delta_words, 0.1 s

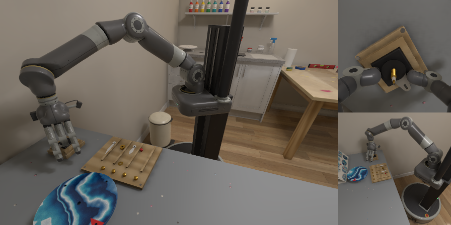R -434 436 509, 1 100 -3, 61 -3 -79, 37, tips 0 -32 158, 30 107 170, 0 28 160, -30 107 170. Base. Camera 486, 1 50 86, 100 -1 0

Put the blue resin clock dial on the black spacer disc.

R right 3 up 25 near 5 ccw 1 open 10t500496500i500514490m500505500r500515489 B500500500
